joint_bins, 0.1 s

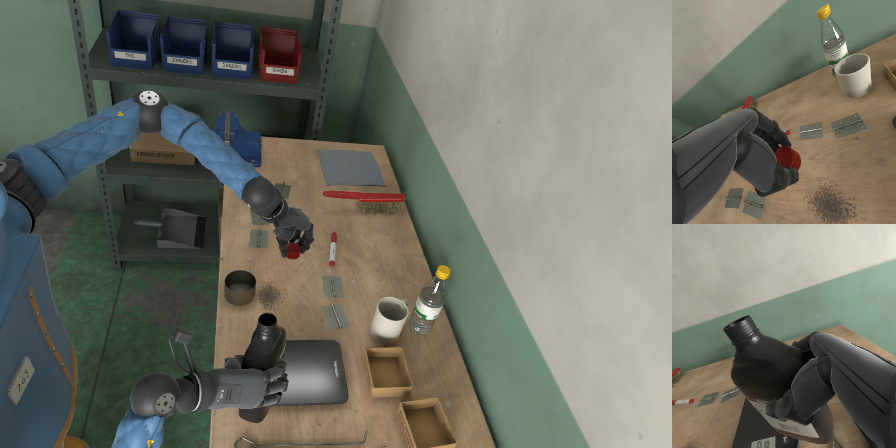R joints 35 18 -45 124 3 -74 99, 511 3 205, 36 74 -57, 92 -39 8, 50, tips 17 13 124, 27 80 125, 6 80 124, -15 79 121. L joints 113 50 -123 95 63 -62 83, 599 360 164, -1 0 -100, -88 -48 1, 30, tips 18 -24 123, 26 -69 125, 6 -70 124, -14 -63 121. Torso joints 422. Camera 441 -541 1028, 21 74 -64, 98 -13 17

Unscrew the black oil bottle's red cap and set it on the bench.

130 133 131 127 140 132 123 94 128 128 128 128 128 128 128 128 128 128 128 128 117 131 131 118 124 141 118 38 128 128 128 128 128 128 128 128 128 128 128 128 128
